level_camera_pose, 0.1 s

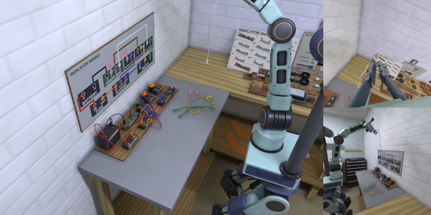R 297 351 1342, 32 49 81, 86 -52 -3, 11. Base. Camera 1009, 0 63 77, 100 0 0
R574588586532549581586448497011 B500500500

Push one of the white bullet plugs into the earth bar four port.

R573588583532549581586448497000
